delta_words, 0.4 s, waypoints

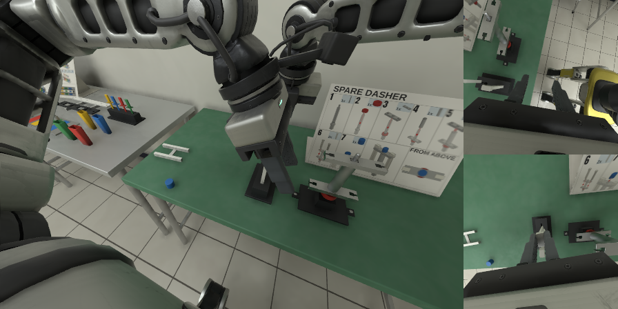R 134 215 373, 7 97 25, 97 0 -26, 15. L 86 181 157, 47 86 -19, -37 0 -93, 48. Base. Head 24 43. Camera 456, 0 68 73, 100 0 0

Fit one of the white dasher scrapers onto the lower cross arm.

R right 28 up 54 near 25 ccw 26 close 15 L right 0 tipaway 0 B500500500 E499500
